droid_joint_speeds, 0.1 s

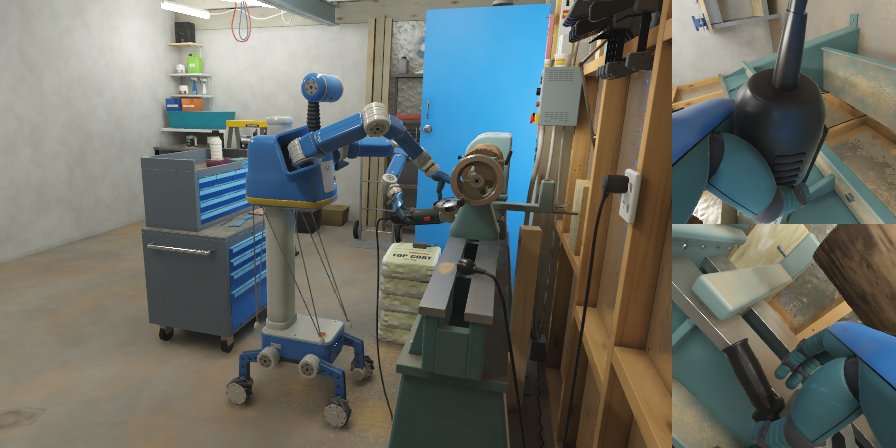R joints 116 29 -114 90 67 -52 95, 649 45 990, 15 -6 -99, 99 8 15, 47, tips 14 15 124, 22 77 125, 4 77 125. L joints 77 59 -99 131 -1 -42 22, 505 25 903, 82 -2 -57, 8 99 8, 37, tips 16 -28 123, 22 -78 126, 11 -82 125. Torso joints 586. Base. Camera 837 -1998 1373, -31 92 -24, 95 32 1

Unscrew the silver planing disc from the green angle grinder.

[0.18, 0.11, 0.04, 0.17, 0.14, -0.07, -0.04, 0.52, 0.000, 0.000, 0.000, 0.000, 0.000, 0.000, 0.000, 0.000, 0.000, 0.04, 0.02, 0.00, 0.02, 0.04, 0.00, 0.00, 0.77, 0.000, 0.000, 0.000, 0.000, 0.000, 0.000, 0.000, 0.000, 0.000, -0.014, 0.000, 0.000, 0.00]
